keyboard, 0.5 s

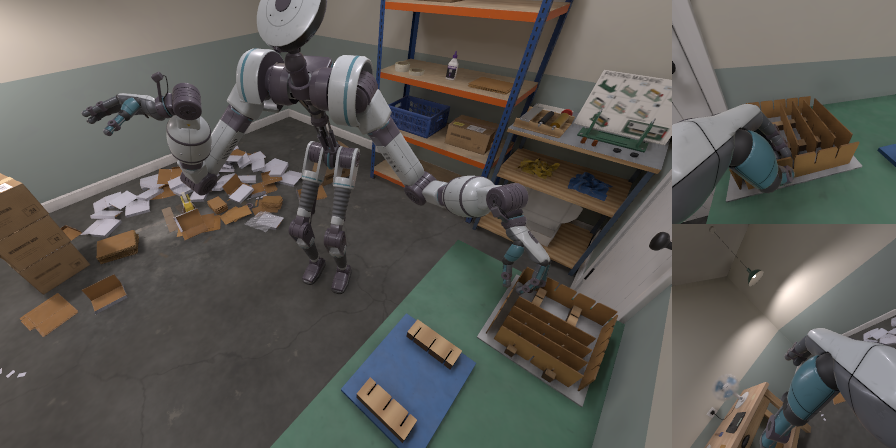R -703 351 853, -65 22 -73, -75 -7 65, 119, tips 21 -14 152, 30 130 154, 6 130 155. L 497 723 524, -29 87 -41, -75 6 66, 15, tips 22 -40 153, 30 -76 155, 6 -76 154. Base. Camera 793, -2 67 74, 100 3 0

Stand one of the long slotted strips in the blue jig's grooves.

L> x15 thumb 0 -7 1 index 0 9 0 middle 0 8 0
